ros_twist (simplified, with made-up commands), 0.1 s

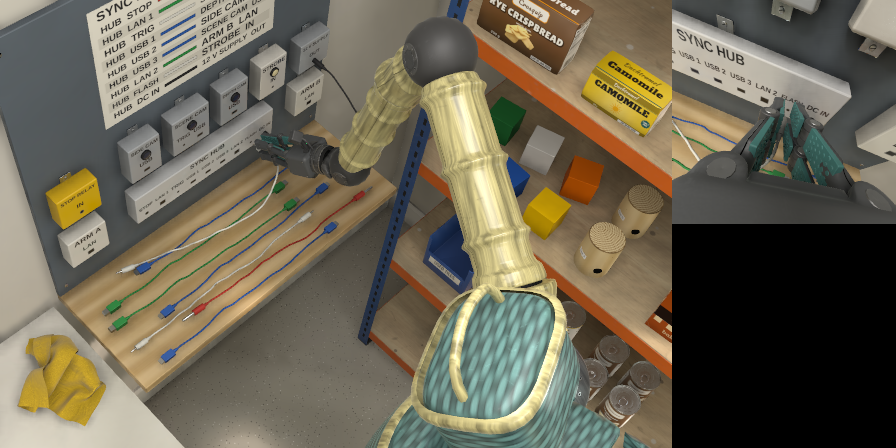R 832 -475 180, 89 9 -45, 10 -99 0, 11. Base. Camera 41 466 1696, 30 -48 -82, -76 -65 11

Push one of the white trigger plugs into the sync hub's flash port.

twist: {linear: {x: 0.025, y: 0.000, z: -0.023}, angular: {x: 0.00, y: 0.00, z: -0.44}}
gripper: {position: 0.000}
cmd_vel: {linear: {x: 0.000, y: 0.000}, angular: {z: 0.00}}
